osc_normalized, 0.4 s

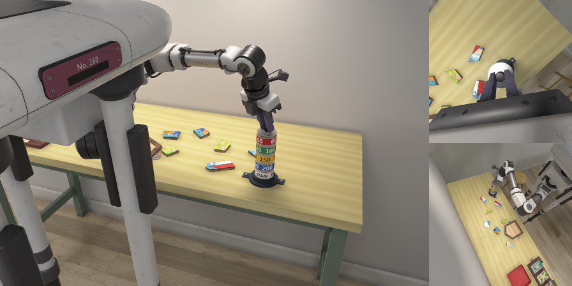R 596 -299 191, 30 -19 -94, -53 -85 0, 19. Base. Camera -331 -491 663, 81 31 -49, 35 -94 -1

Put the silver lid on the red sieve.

[0.000, -0.001, -0.024, 0.000, 0.000, 0.000, 0.83, 0.000, 0.000, 0.000]
